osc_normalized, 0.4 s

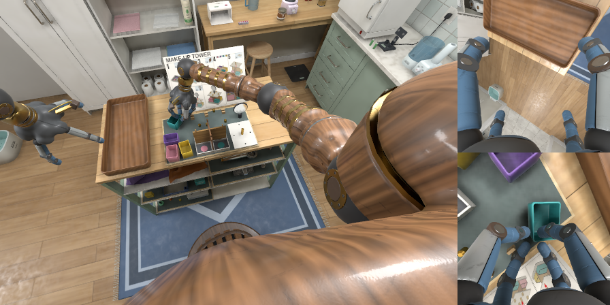R 790 -58 919, 1 30 -95, 100 -2 0, 27, tips 0 -23 179, 23 0 179, 0 24 179, -23 0 179. L 665 353 1161, 40 3 -91, -52 -81 -26, 195, tips 0 110 179, 110 0 179, 0 -110 179, -110 0 179. Camera 64 -24 1729, 44 -19 -88, -40 -91 0

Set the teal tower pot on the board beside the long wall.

[-0.001, -0.003, -0.043, 0.000, 0.000, 0.000, 0.84, 0.000, 0.026, 0.000, -0.024, 0.000, 0.005, 0.000, -0.017, 0.001, 0.028, 0.000, 0.001, 0.000, 0.000, 0.000, 0.000, 0.000, 0.000, -1.00, 0.000, 0.000, 0.000, 0.000, 0.000, 0.000, 0.000, 0.000, 0.000, 0.000, 0.000, 0.000]
